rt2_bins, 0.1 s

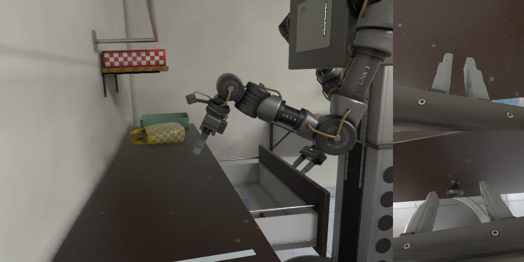R 74 -177 730, 76 9 -65, 12 -99 0, 60. L 546 115 940, 45 -15 -88, -24 -97 4, 18. Base. Camera 637 914 1162, -11 -97 -20, -99 12 -4

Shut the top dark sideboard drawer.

0 128 130 123 129 126 125 116 128 128 128 128 128 128 212 128 128 128
